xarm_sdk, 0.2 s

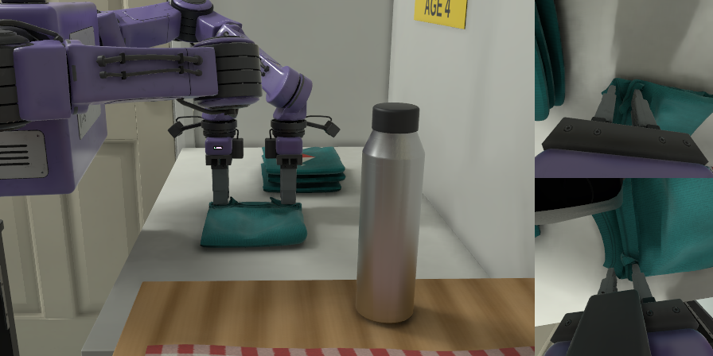R 336 188 36, 0 -4 -100, -11 -99 4, 30. L 469 174 35, -1 -4 -100, -10 -99 4, 30. Base. Camera 299 -948 425, 11 95 -30, 99 -12 0
right.set_servo_cartesian([336.0, 187.7, 35.8, 177.6, -0.1, -6.1])
right.set_gripper_position(270)
left.set_servo_cartesian([468.8, 174.3, 35.2, 177.7, 0.3, -5.8])
left.set_gripper_position(271)
base.move(0.0, 0.0, 0.0)

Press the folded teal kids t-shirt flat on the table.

right.set_servo_cartesian([337.1, 198.1, 41.7, 181.7, 0.0, -6.1])
left.set_servo_cartesian([469.7, 184.3, 41.6, 181.7, 0.4, -5.7])
